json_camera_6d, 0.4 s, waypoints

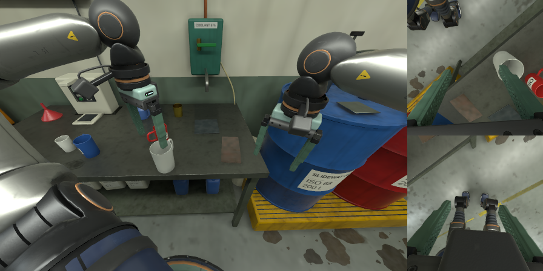R 185 58 354, 0 77 64, 82 37 -45, 80. L -138 3 360, 0 77 64, -82 -37 45, 80. Camera 1396, 0 -77 -64
{"right": {"position": [0.185, 0.058, 0.354], "rotation": [0.578, -0.519, 0.630, 0.816, 0.368, -0.446], "gripper": 0.080}, "left": {"position": [-0.138, 0.003, 0.360], "rotation": [-0.579, 0.519, -0.629, -0.816, -0.367, 0.447], "gripper": 0.080}}

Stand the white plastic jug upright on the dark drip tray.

{"right": {"position": [0.185, 0.058, 0.354], "rotation": [0.578, -0.519, 0.630, 0.816, 0.368, -0.446], "gripper": 0.080}, "left": {"position": [-0.142, 0.004, 0.368], "rotation": [-0.528, 0.527, -0.666, -0.849, -0.318, 0.421], "gripper": 0.072}}
